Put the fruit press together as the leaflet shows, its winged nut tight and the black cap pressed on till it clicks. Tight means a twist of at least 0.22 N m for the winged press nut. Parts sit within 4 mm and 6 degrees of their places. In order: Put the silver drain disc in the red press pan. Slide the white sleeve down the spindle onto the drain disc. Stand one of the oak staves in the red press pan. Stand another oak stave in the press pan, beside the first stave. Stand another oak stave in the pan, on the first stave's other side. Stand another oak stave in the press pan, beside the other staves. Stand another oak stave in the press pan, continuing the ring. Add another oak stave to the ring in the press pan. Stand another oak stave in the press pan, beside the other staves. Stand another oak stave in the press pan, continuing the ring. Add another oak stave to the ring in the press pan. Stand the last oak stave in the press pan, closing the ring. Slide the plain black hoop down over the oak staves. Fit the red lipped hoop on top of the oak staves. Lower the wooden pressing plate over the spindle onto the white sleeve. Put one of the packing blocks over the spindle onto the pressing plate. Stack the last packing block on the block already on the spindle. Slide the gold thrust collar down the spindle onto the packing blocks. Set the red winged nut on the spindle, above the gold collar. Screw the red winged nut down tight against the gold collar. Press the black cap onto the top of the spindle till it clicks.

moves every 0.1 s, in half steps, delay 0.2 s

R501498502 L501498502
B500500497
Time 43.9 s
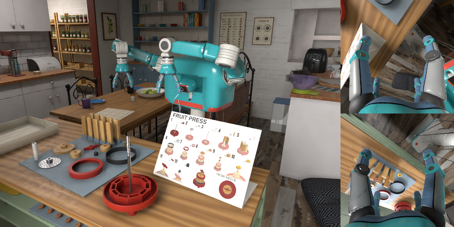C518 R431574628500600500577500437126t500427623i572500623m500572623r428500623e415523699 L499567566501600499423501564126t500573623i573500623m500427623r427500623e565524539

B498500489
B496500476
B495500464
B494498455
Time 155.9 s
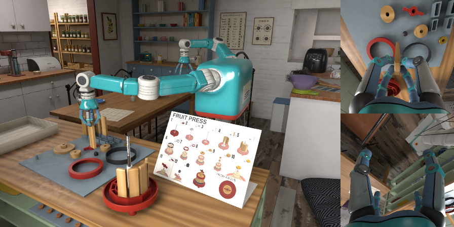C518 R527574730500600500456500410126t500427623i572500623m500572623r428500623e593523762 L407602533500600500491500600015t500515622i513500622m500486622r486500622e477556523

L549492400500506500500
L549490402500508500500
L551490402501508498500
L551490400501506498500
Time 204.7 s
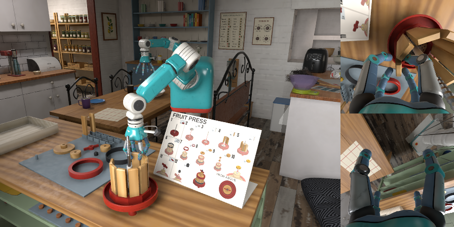C518 R454574737500600500484500401126t500427623i572500623m500572623r428500623e507523787 L468614477501600502548501412033t500523623i523500623m500477623r477500623e517522514

L502460501
L496446515500504500500
L485448537500510500500e523484508
L468464560500520500500
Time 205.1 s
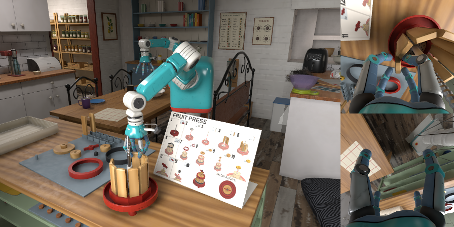C518 R454574737500600500484500401126t500427623i572500623m500572623r428500623e507523787 L468610478501600502548501412032t500522623i523500623m500477623r477500623e518521515

L450484575500530500500
L439498582500534500500
L436502586500536500500
L436502586500536500500
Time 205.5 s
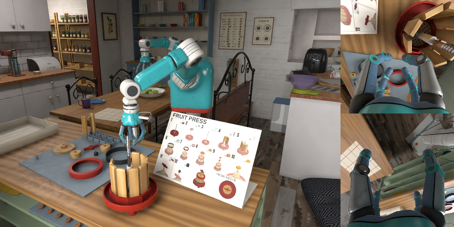C518 R454574737500600500484500401126t500427623i572500623m500572623r428500623e507523787 L462603489501600501535501406032t500522623i523500623m500477623r477500623e521519517

L438500586502536501500
L438500586502536501500
L436500586499536502500
L436500586499536502500
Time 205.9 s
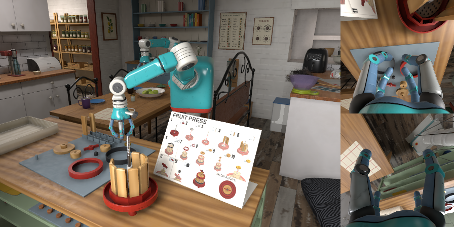C518 R454574737500600500484500401126t500427623i572500623m500572623r428500623e507523787 L448603507501600501509501400032t500522623i523500623m500477623r477500623e514523514

L439500584502534501500
L438502586502534501500
L436502586500536500500
L436500586500536500500e421550515
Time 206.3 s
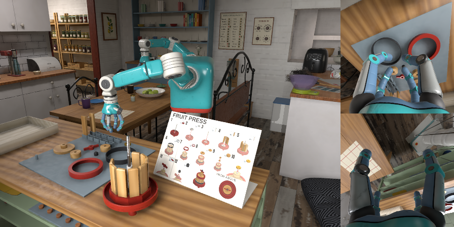C518 R454574737500600500484500401126t500427623i572500623m500572623r428500623e507523787 L434604526501600501482501402032t500522623i523500623m500477623r477500623e502532512

L439500584499536502500e423540524
L438500586499536502500
L438500586500536500500
L439500584502534501500
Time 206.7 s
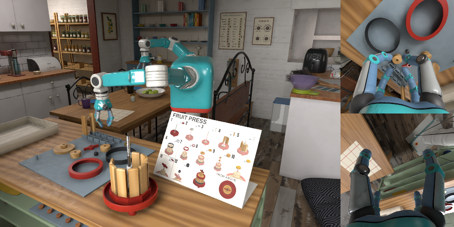C518 R454574737500600500484500401126t500427623i572500623m500572623r428500623e507523787 L421604542501600500459501409032t500522623i523500623m500477623r477500623e485543515

L439502584502536501500
L440502585499536502500
L440500585499536502500
L439500584500534500500
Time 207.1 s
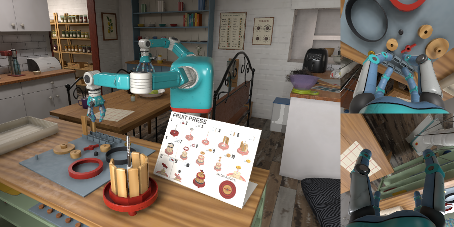C518 R454574737500600500484500401126t500427623i572500623m500572623r428500623e507523787 L405605562501600501434501425032t500522623i523500623m500477623r477500623e467551525

L438500586500536500500
L438500586499536502500
L439500584501536502500
L440502585501536502500
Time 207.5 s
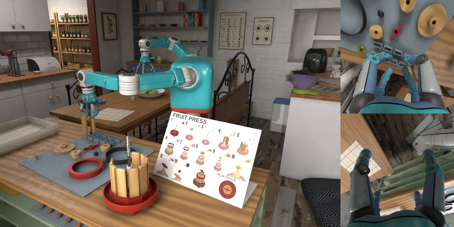C518 R454574737500600500484500401126t500427623i572500623m500572623r428500623e507523787 L391606581501600500416501446032t500522623i523500623m500477623r477500623e452555542

L441504583499534502500
L451512569499528502500
L471528542499518502500
L487532517499508502500
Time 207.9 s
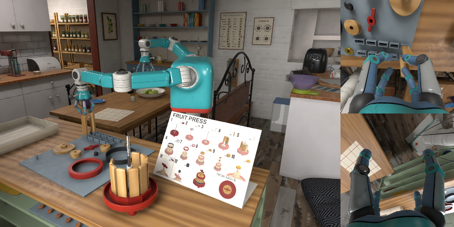C518 R454574737500600500484500401126t500427623i572500623m500572623r428500623e507523787 L377606599501600500405501470032t500522623i523500623m500477623r477500623e441556565

L497516503
hold
hold
hold
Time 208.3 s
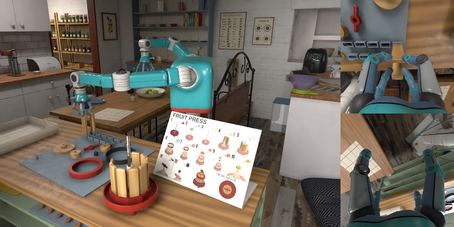C518 R454574737500600500484500401126t500427623i572500623m500572623r428500623e507523787 L373612605500600500402500478032t500522623i523500623m500477623r477500623e439558576

hold
L502512501500502500500
L502526501
L502528501500502500500
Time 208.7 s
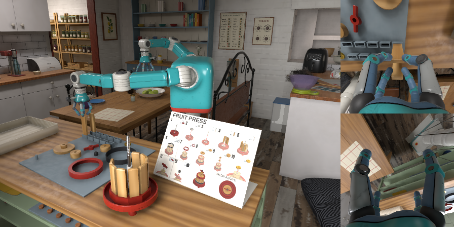C518 R454574737500600500484500401126t500427623i572500623m500572623r428500623e507523787 L373612605500600500402500478032t500522623i523500623m500477623r477500623e439558575

L501522498
hold
hold
hold
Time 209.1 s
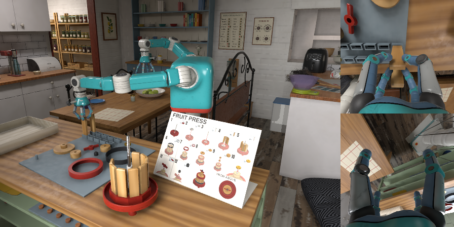C518 R454574737500600500484500401126t500427623i572500623m500572623r428500623e507523787 L373618605500600500402500479032t500522623i523500623m500477623r477500623e439561576

Lt500495500i495500500m500504501r505500500
hold
Lt500495500i494500500m500504500r505500500
Lt500495500i494500500m500506500r505500500
Lt500495500i494500500m500506500r505500500
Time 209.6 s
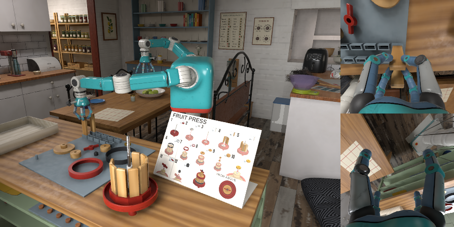C518 R454574737500600500484500401126t500427623i572500623m500572623r428500623e507523787 L373618605500600500402500479026t500519623i520500623m500479623r480500623e439561576

Lt500495500i494500500r506500500
Lt500498499i497500499m500503499r503500499
Lt500493496i489500494m500511494r511500494
Lt500487492i481500488m500519488r519500488
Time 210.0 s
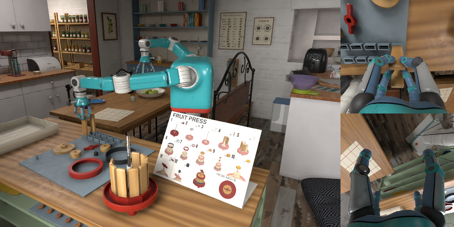C518 R454574737500600500484500401126t500427623i572500623m500572623r428500623e507523787 L373618605500600500402500479018t500515624i516500624m500483624r483500624e439561576

Lt500484490i477500485m500523485r523500485
L502498501t500485491i479500487m500521487r522500487
hold
hold
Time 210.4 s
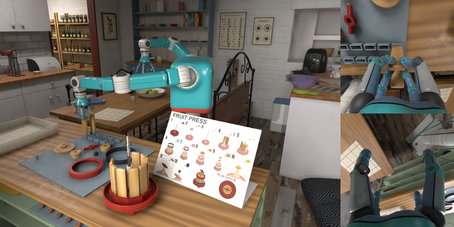C518 R454574737500600500484500401126t500427623i572500623m500572623r428500623e507523787 L373618605500600500402500479014t500513622i513500623m500485622r485500623e440561576

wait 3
L502482499
L502456499
L507436490502504501500
L518432474502510501500
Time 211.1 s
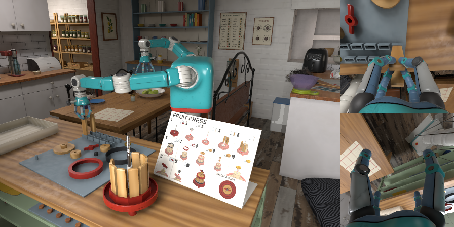C518 R454574737500600500484500401126t500427623i572500623m500572623r428500623e507523787 L373617605500600500402500479014t500513622i513500623m500485622r485500623e439561576

L532446447500518500500
L543468421500526500500
L554486405500532500500
L557492402500532500500
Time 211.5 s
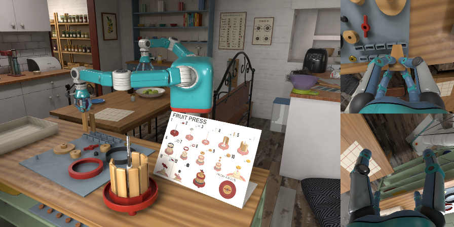C518 R454574737500600500484500401126t500427623i572500623m500572623r428500623e507523787 L377604597500600500401500489014t500513622i513500623m500485622r485500623e441555566

L556492404500532500500
L554492405500534500500
L555490403500534500500
L555490403500532500500
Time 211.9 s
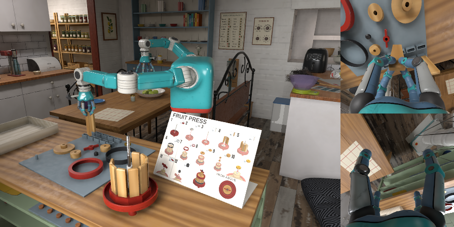C518 R454574737500600500484500401126t500427623i572500623m500572623r428500623e507523787 L390603576500600500401500513014t500513622i513500623m500485622r485500623e451554543

L557492402500532500500
L556492404500534500500
L555492403498534499500
L555492403498532499500
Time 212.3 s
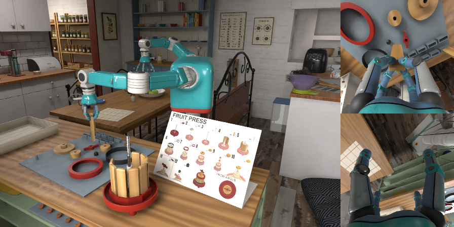C518 R454574737500600500484500401126t500427623i572500623m500572623r428500623e507523787 L402602555499600500407499537014t500513622i513500623m500485622r485500623e466550526

L555492403500532500500
L555490403501534498500
L555490403501534498500
L555492403500532500500
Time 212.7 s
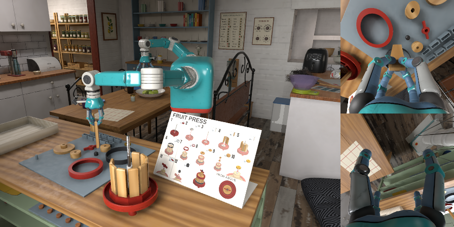C518 R454574737500600500484500401126t500427623i572500623m500572623r428500623e507523787 L413601534500600500419500559014t500513622i513500623m500485622r485500623e482544516

L556492404498534499500
L556492404498534499500
L555492401500534500500
L555492403500534500500
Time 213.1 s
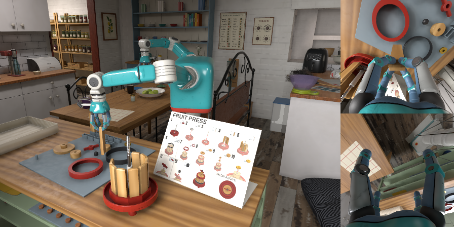C518 R454574737500600500484500401126t500427623i572500623m500572623r428500623e507523787 L425600514500600500436500577014t500513622i513500623m500485622r485500623e496537513

L555492403498534499500
L555492403498534499500
L556494404500534500500
L556496404500534500500
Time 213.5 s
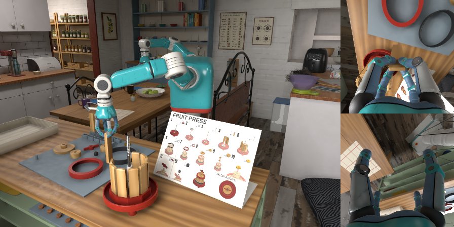C518 R454574737500600500484500401126t500427623i572500623m500572623r428500623e507523787 L437599493500600500457500590014t500513622i513500623m500485622r485500623e505530512

L545508421498528499500
L529530450498518499500
L513534477
L505518491500502500500
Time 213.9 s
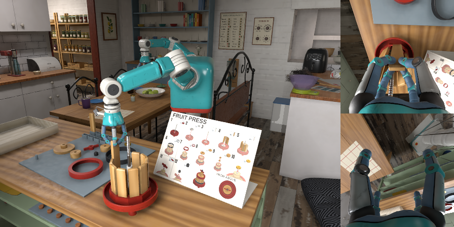C518 R454574737500600500484500401126t500427623i572500623m500572623r428500623e507523787 L447599476500600500476500597014t500513622i513500623m500485622r485500623e507529513

hold
hold
hold
hold
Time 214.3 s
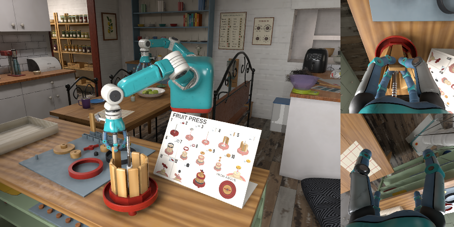C518 R454574737500600500484500401126t500427623i572500623m500572623r428500623e507523787 L449604473500600500479500598014t500513622i513500623m500485622r485500623e506530512

L502506494501502498500
L503514488i479501487m499520488r521501487
L503522490
L501526496
L502530501
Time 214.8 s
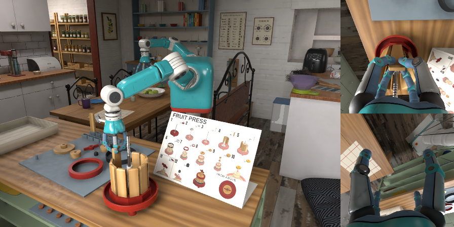C518 R454574737500600500484500401126t500427623i572500623m500572623r428500623e507523787 L449606472501600500480500598014t500513622i513500623m500485622r485500623e505532512

L500530500
L500520500
hold
L502498501
